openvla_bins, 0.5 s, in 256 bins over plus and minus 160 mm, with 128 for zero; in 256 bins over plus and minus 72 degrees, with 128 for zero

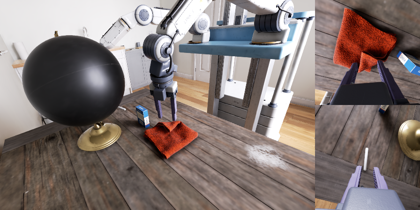R -237 -65 810, 31 95 5, -59 23 -77, 25. L 35 40 536, 14 79 60, -91 -14 39, 44. Camera 381, -9 -88 -46

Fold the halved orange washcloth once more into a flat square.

128 128 128 128 128 128 81 132 138 128 133 111 115 149
